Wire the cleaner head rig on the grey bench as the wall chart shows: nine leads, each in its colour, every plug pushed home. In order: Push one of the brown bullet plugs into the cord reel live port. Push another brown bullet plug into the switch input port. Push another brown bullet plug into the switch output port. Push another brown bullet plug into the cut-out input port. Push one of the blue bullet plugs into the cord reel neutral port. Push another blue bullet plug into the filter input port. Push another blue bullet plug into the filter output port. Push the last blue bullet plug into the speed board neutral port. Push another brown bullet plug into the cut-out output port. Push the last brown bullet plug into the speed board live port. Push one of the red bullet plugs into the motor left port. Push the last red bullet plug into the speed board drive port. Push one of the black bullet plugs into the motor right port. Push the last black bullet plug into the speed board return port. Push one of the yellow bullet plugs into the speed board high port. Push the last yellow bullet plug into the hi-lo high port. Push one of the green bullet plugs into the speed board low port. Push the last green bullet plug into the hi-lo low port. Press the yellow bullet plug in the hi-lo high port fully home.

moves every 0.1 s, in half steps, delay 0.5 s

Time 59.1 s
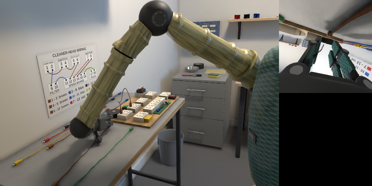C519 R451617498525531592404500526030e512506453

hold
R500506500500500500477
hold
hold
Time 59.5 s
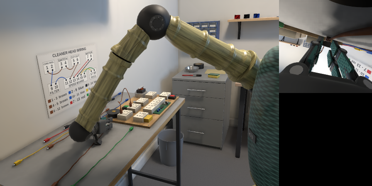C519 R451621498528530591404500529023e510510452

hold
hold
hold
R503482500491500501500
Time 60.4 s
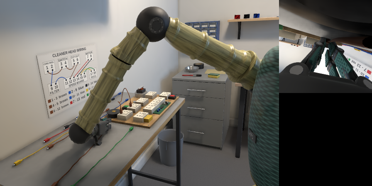C519 R451621498527531591404500529011e511509452

R497440441449502514500
R494440443447504515500e557444599
R488436459448510517500e551458608
R483434475449518518500e546472607
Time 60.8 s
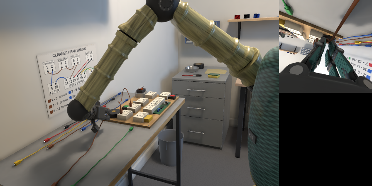C519 R451605493524554580404500528011e523490464

R480434485454524518500e543484599
R480434489457528518500
R480434489459532522500
R481434491460532523500
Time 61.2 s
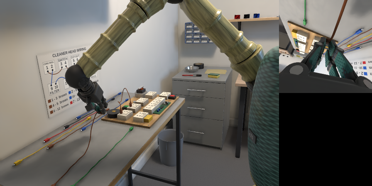C519 R450591482517583554405499532011e535478484

R485442493461530525500
R490452500464530528500
R508476521467532530500
R528502544467534530500
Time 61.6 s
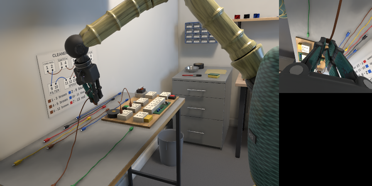C519 R446577479511597520414499550011e544474503

R547524570475540527500
R559536588485546520500e595484563
R566538593492548510500e584476529
R568538597500550503500e569468493
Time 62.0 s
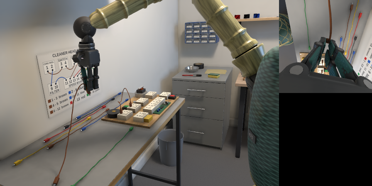C519 R444567480492599494428499569011e557471519

R566538598502552499500
R567538602502554499500
R565536603502554499500
R563536600503554498500
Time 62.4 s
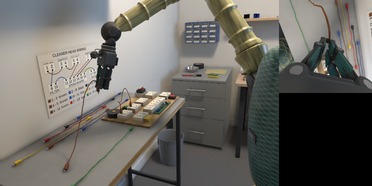C519 R456574498472595486454500589011e577468533

R560538600503554498500
R555538596503552498500
R550542585502546499500
R541548572502540499500
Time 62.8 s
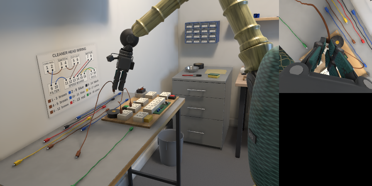C519 R471583520469595497493501600011e589461528

R526558548503530498500
R513562525503518498500
R504554509502508499500e455514495
R501538502e469512505
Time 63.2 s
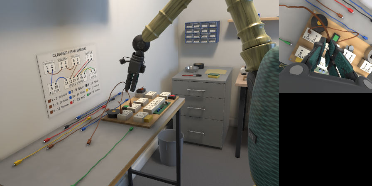C519 R483592540470595509531501595011e589457519

R503520500e484506502
Re496502501
hold
hold
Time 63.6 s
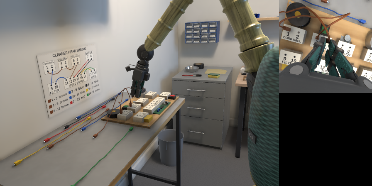C519 R487604548473595514545500589011e579459516

hold
hold
hold
R499500498
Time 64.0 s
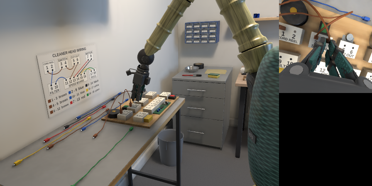C519 R487607548473595514545500589011e577460516

R500510500
R502518499
R502520499500500503500
R500516500
R500514500
R502516499
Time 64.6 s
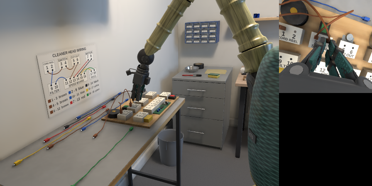C519 R487607548473595514545500589011e576460516

R500520500
R500522500
R500518500
hold
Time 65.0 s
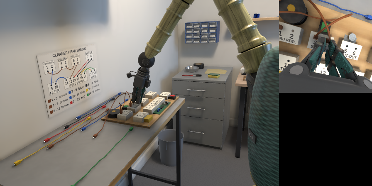C519 R487611548472595514545500589011e573462517

hold
hold
hold
R500504500
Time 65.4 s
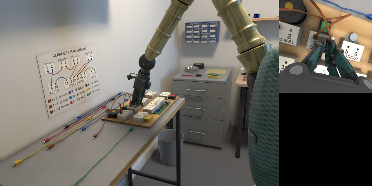C519 R487613548471595514545500589011e572462516

R500496500
R502494499
hold
hold
R500496500500500500514
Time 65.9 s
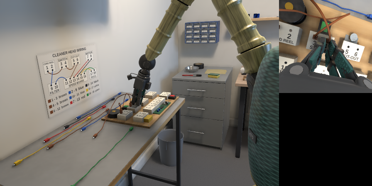C519 R487613548471595514545500589011e572462516

R500498500500500500510
hold
hold
R499500498
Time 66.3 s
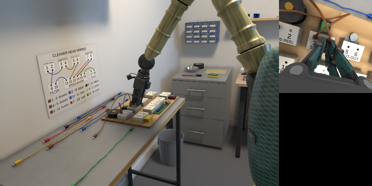C519 R487613548472595514545500589011e572462517

hold
hold
hold
R508476494
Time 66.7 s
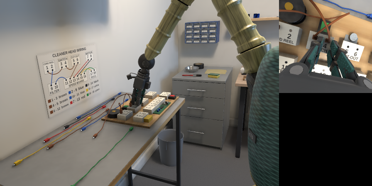C519 R487613548472595514545500589021e572462517

R516450491499502498509
R519420489499504498500
R516404488498508494500e576468486
R508402490490520482500e554478486
R497408492483532473500e520490486
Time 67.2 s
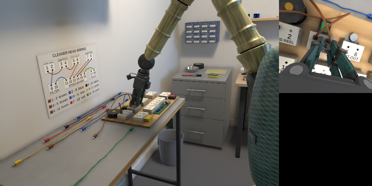C519 R487611548472595514545500589021e574461516

R490420492478538469500
R489428495475540471500
R489432495472542474500
R486436490470542475500
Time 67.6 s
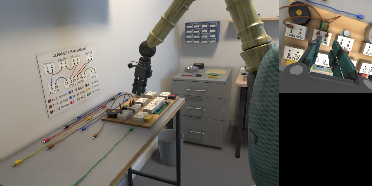C519 R491592545479597512552500585030e588455513

R481454477469540477500
R479472463469540480500
R478484452466542483500
R476492446465542485500
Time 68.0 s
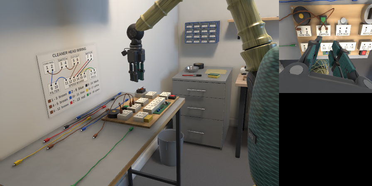C519 R489575544502600497576501565030e586456512

R476496438468544489500
R476498434473546492500e499504513
R474498425482550498500
R476498421491554501500
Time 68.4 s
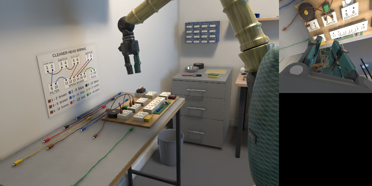C519 R485567537511595471592501539030e579459515

R479500425498552501500
R480502433500546500500
R483506448500540500500
R487510465498534501500
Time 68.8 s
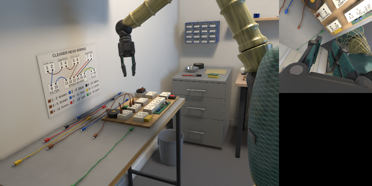C519 R480567523503587451600500505030e578459516

R493510476498524501500
R495510486500516500500
R497506492500510500500
hold
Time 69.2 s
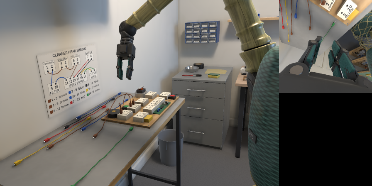C519 R475567508486587453596499470030e580454502

hold
hold
R486516490493496505500
R473534482486494508500
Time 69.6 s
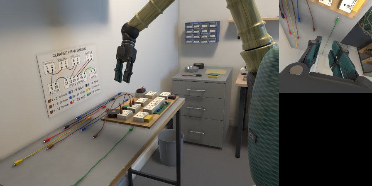C519 R474569505479587455590499457030e581453498

R459556477477494509500
R450568471472492512500
R444574466469490515500
R441576465466490514500
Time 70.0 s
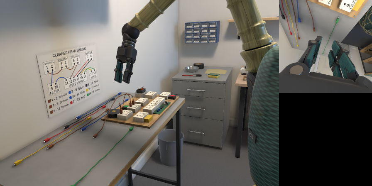C519 R473570504478585453591500458030e580454500

R441578465465492513500
R443578467465492513500
R444576469465492513500
R447574469466492511500
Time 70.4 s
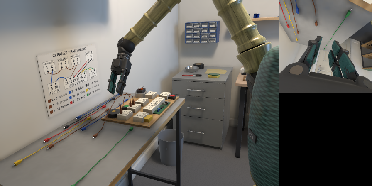C519 R463584498476573436594500465030e569466523

R457568469474494508500
R466560473480496507500
R477546474486498505500
R485534479492500503500
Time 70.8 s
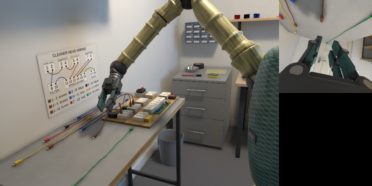C519 R450601490476552418596499472030e553491545

R492518486
hold
R502500499
hold
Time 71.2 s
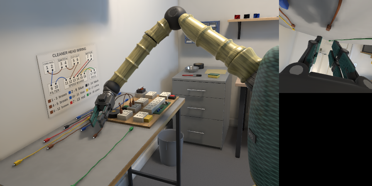C519 R442615485478537410597499476030e541511552

R500502500500500500493
R502510499
R503520500503502500500
R501524502503504500500
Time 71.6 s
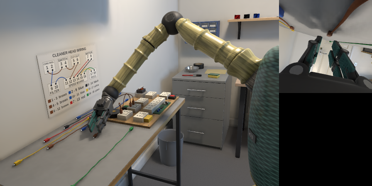C519 R441617483478536409597500476030e539514552

R501520502502502499500
R502512499
hold
hold
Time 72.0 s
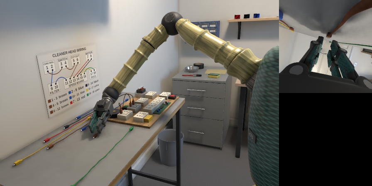C519 R441620483477537410597500475023e539515553

R499504498500500500490
R499504498502500499490
R499504498502500499479
R502504499
R502504499
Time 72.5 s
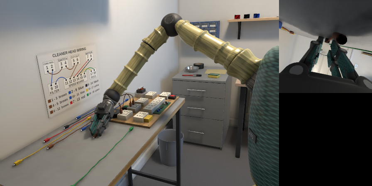C519 R441622483476537410597500474023e538516553

hold
hold
hold
R502480499506500498500
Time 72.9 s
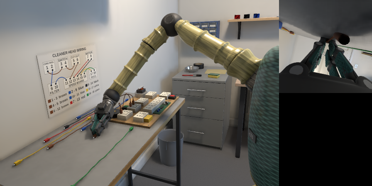C519 R441622483476537410597500475011e538516553

R502454499512500496500e513440466
R506424501523500494500e523404442
R509408506531500493500e534380420
R515394518539498490500e541362388
R520390528548494488500
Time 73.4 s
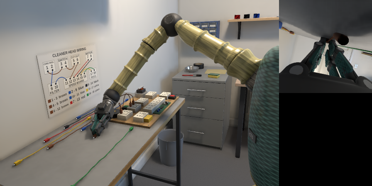C519 R441621483476538411597500474011e539514552

R523390530551486489500
R525396532549478490500
R526404533546472492500
R526412533545468495500
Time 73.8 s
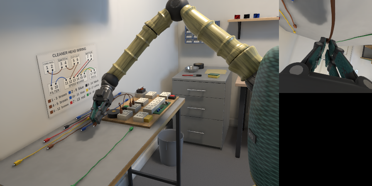C519 R443602486479558421597500474011e546490536

R533426540545466498500
R540438550546466499500
R548464564546468502500
R556486576545468505500
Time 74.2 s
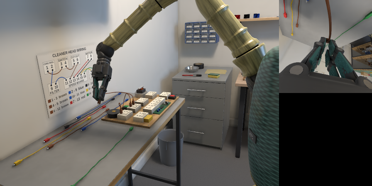C519 R449579493492583445599502489011e555468507

R559500583543466509500
R560506585542466512500
R562508588544468513500
R562508588543468516500
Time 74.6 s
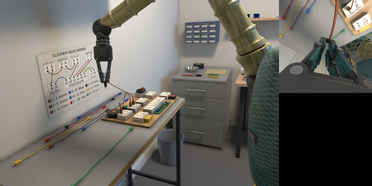C519 R458566505501597475599502514011e562460490

R566508593540466518500
R567510599534466520500
R563510597523468516500
R557512592513468508500e553492558
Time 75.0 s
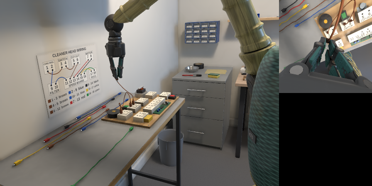C519 R470567524494600506592503538011e573454483

R551530584507464503500e531500559
R546568573503460500500e515512587
R535600554500460500500e506526616
R519610533500464500500
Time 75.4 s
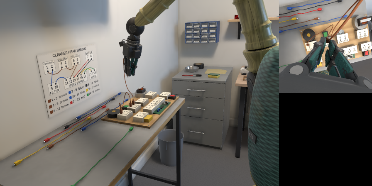C519 R484569545476594525579504561011e588449485

R509604513501474502500
R504584502501484502500
R503566498502492499500
R502550499500496500500
